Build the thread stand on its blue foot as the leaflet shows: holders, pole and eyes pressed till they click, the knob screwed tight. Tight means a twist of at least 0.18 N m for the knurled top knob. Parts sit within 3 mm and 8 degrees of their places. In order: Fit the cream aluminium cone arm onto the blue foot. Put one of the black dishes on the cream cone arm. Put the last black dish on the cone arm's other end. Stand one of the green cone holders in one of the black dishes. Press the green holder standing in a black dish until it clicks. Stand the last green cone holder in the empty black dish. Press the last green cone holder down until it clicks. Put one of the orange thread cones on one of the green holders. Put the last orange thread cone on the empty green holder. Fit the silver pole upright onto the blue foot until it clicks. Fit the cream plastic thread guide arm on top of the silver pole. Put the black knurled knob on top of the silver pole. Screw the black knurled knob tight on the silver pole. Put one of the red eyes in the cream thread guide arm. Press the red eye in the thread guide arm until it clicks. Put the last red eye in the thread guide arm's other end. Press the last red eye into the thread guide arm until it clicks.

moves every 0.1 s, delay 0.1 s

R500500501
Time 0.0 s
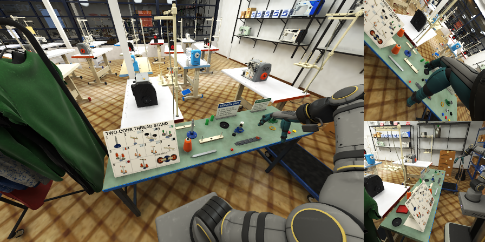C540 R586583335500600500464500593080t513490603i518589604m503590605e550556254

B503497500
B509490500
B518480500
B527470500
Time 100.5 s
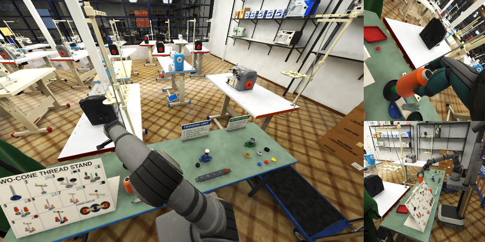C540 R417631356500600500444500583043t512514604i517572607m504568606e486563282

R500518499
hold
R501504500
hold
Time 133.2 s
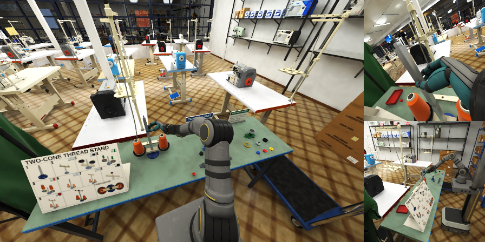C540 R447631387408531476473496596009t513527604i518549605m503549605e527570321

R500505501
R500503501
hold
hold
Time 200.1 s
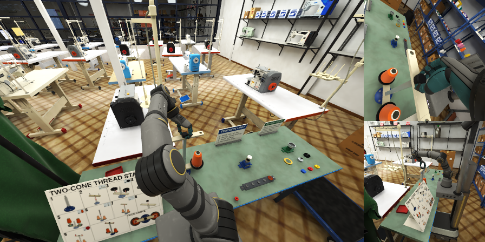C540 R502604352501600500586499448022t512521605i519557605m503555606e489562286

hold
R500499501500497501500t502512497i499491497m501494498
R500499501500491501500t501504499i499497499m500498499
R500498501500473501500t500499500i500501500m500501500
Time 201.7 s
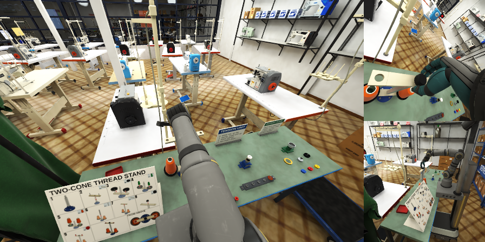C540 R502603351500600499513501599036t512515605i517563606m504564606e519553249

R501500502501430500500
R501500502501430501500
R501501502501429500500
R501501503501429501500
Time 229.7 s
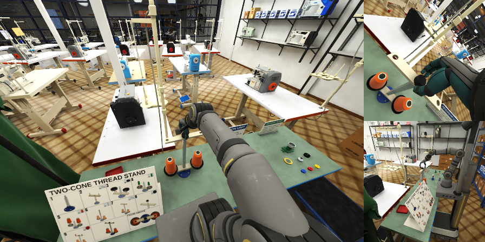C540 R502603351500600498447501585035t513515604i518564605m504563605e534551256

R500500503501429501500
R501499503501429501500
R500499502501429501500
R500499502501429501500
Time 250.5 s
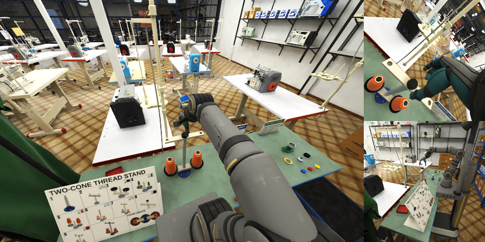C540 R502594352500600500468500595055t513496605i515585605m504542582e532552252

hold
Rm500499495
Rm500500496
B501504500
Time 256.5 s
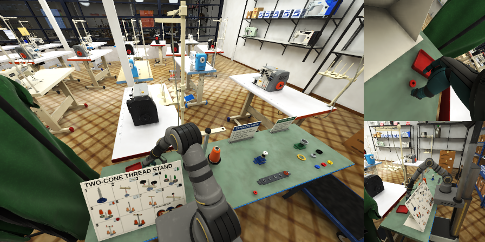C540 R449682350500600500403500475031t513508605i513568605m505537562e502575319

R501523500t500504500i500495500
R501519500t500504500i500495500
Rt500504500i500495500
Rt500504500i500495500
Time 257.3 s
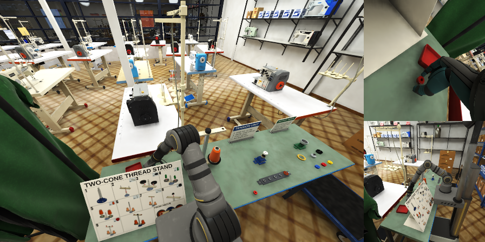C540 R449689350500600500403500475017t513517605i513557605m505536562e502579322

Rt499505500i500495500
Rt499505500i500495500
Rt499505500i500494500
Rt500505500i500494500
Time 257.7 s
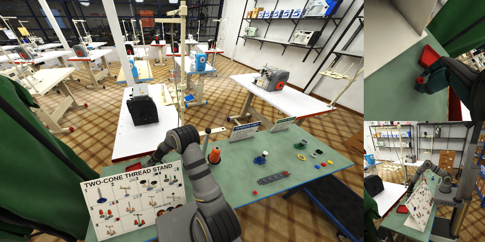C540 R449689350500600500403500475009t513522605i513551606m505536562e502579322

Rt500502499i500497499
Rt501507498i501494497m500500499
Rt501511497i502490496m500500497
Rt501513496i502488495
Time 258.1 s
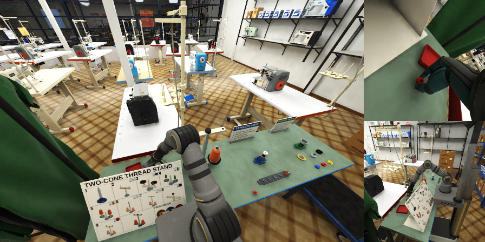C540 R449689350500600500403500475007t513523604i513549605m505537561e502579322

Ri502488496m500500497
Rm500500497
hold
Rm500500497
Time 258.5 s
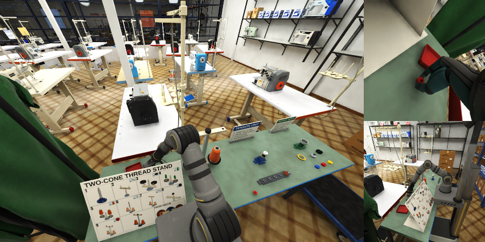C540 R449689350500600500403500475007t512524604i513549605m505537558e502579322

R501496500
R501487500
R502475501500501500500m500500498
R505461504500506500500e505473480
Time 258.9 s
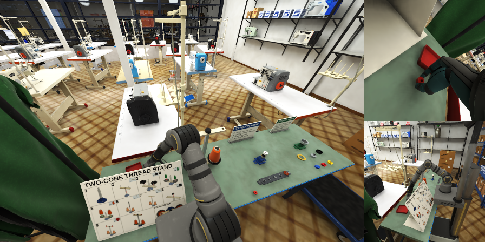C540 R449686350500600500403500475007t512524604i513549605m505537555e503577321

R509449508500511500500e509465473
R513438512500517500500t502512497m500501498e514460466
R515431514500520500500e517459461
R517426515500522500500e519461457
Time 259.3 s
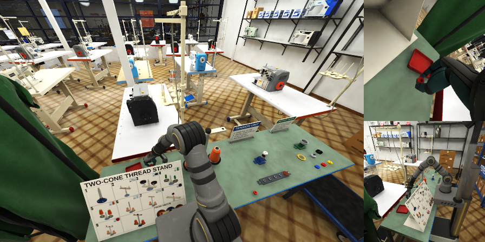C540 R452669353500600500401500489007t513523604i513549605m505538553e506566312

R517425515500522500500e519465455
R517424515500522501500
R517424515500522501500
R517424515500522500500
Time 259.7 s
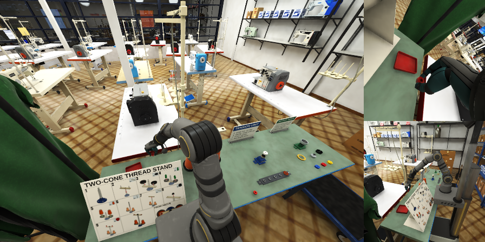C540 R457645358500600500401500513007t513523604i513549605m505538553e512555298

R517425515500522500500
R517425515499523500500
R517426515499523500500
R517427515499524500500
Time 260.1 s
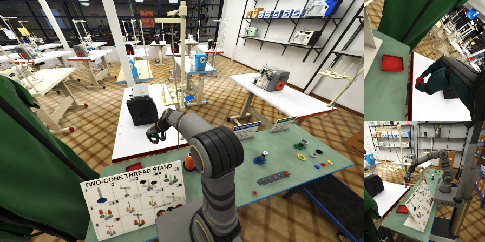C540 R462622362500600500407500536007t513523604i513549605m505538553e518551287

R518431516500525500500
R521435516500523500500
R528443516500522500500
R542457513500519500500
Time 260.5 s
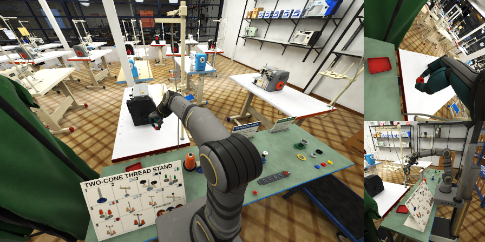C540 R468602367500600500419500558007t513524604i513549605m505538553e521549282

R555471507500519500500
R563485496500520500500
R566493484500523500500
R567498474500524500500
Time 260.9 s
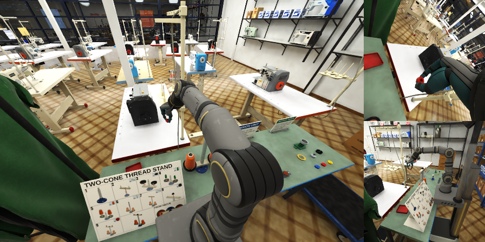C540 R486594367500600500433499574007t513524604i513549605m505538553e527549274

R566501469500525500500
R561505469500523500500
R551509472500520499500
R537516480499516499500
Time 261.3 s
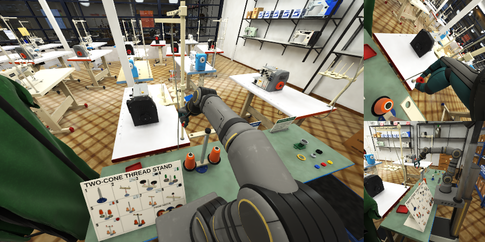C540 R505595358499600501454499589007t513524604i513549605m505538553e533551258

R523519488499512499500
R512516495
hold
hold
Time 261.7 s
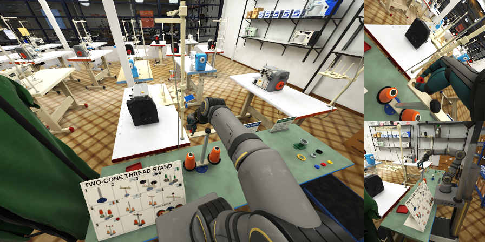C540 R511600354500600501463499593007t513524604i513549605m505538553e534552253

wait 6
R500501501
hold
hold
R500500501
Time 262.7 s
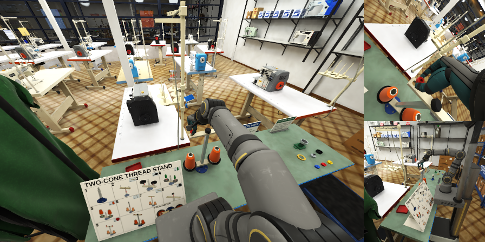C540 R511601354500600500463500593007t513524604i513549605m505538553e534552253

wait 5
R500501501501500500500
R501503501502500500500
R501505500503500500500
R501506501
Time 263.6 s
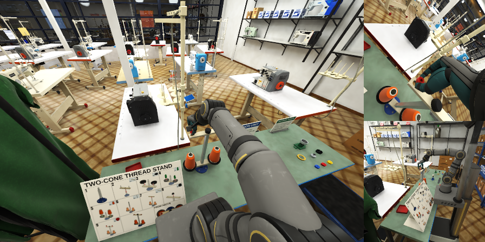C540 R511601354500600502463498593007t513524604i513549605m505538553e534552253

R501507501
R500507501
R500507501
R500506501
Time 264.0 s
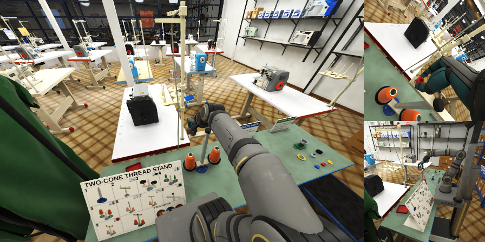C540 R511603354500600503463497593007t513524604i513549605m505538553e534552252

R500505501
hold
R500502501
hold
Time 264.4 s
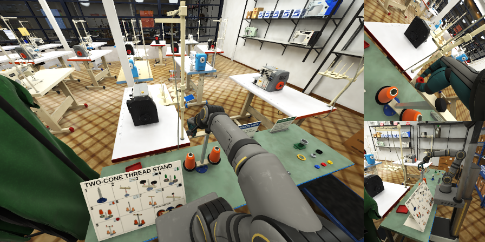C540 R511605354500600503463497593007t513524604i513549605m505538553e534552252

hold
hold
Rt500509498i502490497
Rt500504499i501496499
R500499501t500499500i500501500
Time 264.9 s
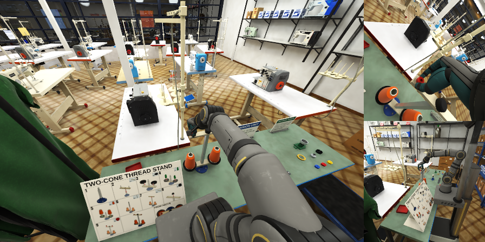C540 R511605354500600503463497593008t513523604i514549605m505538553e534552252

Ri499501500
Rt500498500i499502500
Rt500498500i499502500
Rt501495500i500506500m500500501
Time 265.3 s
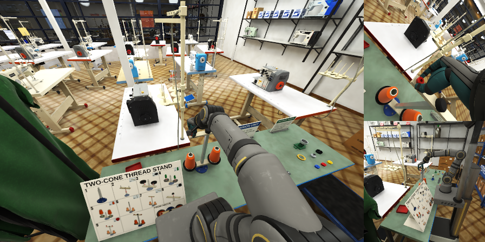C540 R511605354500600503463497593011t512521604i513552606m505538553e534552252

Rt500496500i500507500m500498503
Rt500498500m500497505
Rt500501500m500499505
Rm500500505
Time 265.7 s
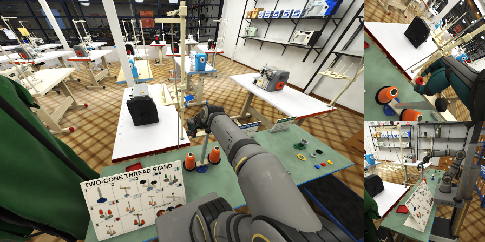C540 R511605354500600503463497593016t513518604i513558606m506535557e534552252

R501498501m500501505
R501495501m500501503
R502492501m500500502
R501490501m500500501
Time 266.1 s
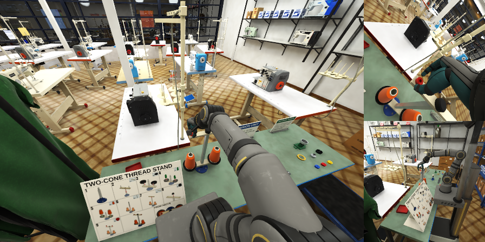C540 R511604354500600503463497593016t513519604i513559606m506536561e534552252

R501492500
hold
hold
R500499501
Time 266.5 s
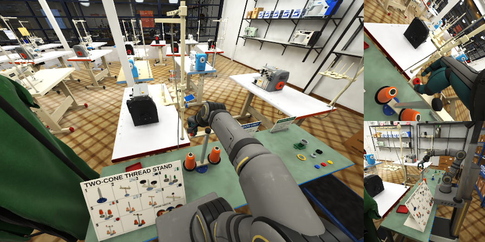C540 R512602354500600503463497593016t513519604i513559606m506536562e534553252

hold
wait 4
Rt500504500i500494499
hold
Rt500504500i500494500
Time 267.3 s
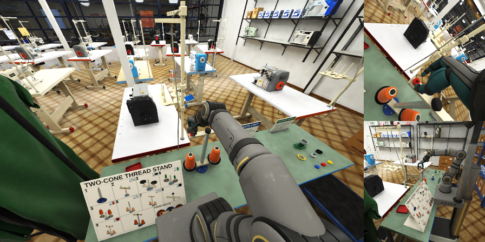C540 R512601354500600503463497593011t513522604i513555605m506536562e534553252

R500501501t500504500i500496500
Ri500496500
Rt500503500i501495500
Rt500504500i501495500
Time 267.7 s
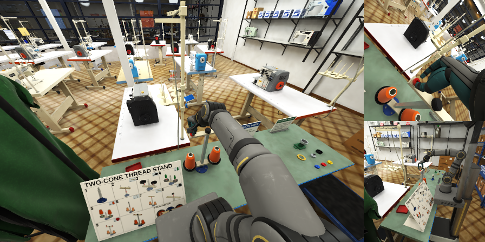C540 R512602354500600503463497593005t513525604i513550605m506536562e534553252

R501501501i501495500
R501502501t499504500i500495500
R500504501t499504500i500495500
R500505501t499504500
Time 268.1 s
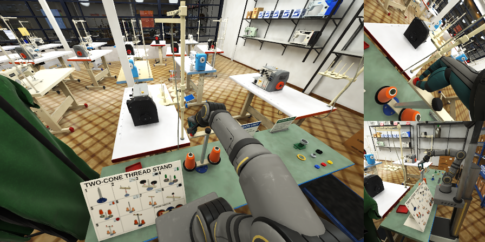C540 R512602354500600503463497593000t513530604i514545606m506536562e534553252

R500506501t500504500
R500506501t500504500
R500507501t501503499i501495498
R500507502t501506498i501491497m500500498
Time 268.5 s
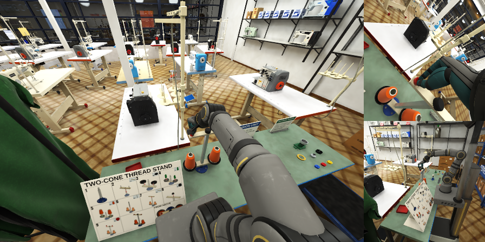C540 R512603354500600504463496593000t512532605i514544606m506536562e534553252

hold
Rm500500497
hold
hold
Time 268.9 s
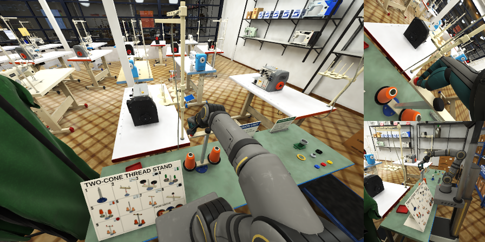C540 R511603355500600504463496593000t512531605i514543605m506536559e534552253

R501498501t501504498i501496498
R501488501t500492500i499509501m500500501
R501474501t501480500i499525501m500500503
R500462501t500476500i498530501
